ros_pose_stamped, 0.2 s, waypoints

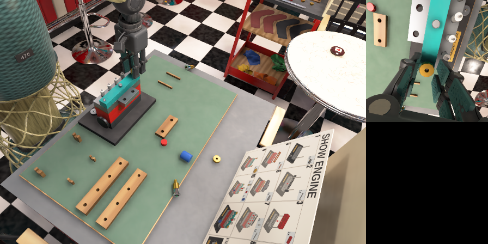R 539 164 183, 0 0 -100, -100 4 0, 30. Base. Camera 970 -283 724, -27 54 -80, 82 56 10
pose: {position: {x: 0.5388, y: 0.1637, z: 0.1833}, orientation: {x: -0.694, y: 0.720, z: 0.002, w: 0.002}}
gripper: {position: 0.0299}
base: {forward: 0.0000, left: 0.0000, turn_left: 0.000}

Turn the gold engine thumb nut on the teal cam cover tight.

pose: {position: {x: 0.5395, y: 0.1632, z: 0.1827}, orientation: {x: -0.849, y: 0.528, z: 0.001, w: 0.003}}
base: {forward: 0.0000, left: 0.0001, turn_left: 0.000}
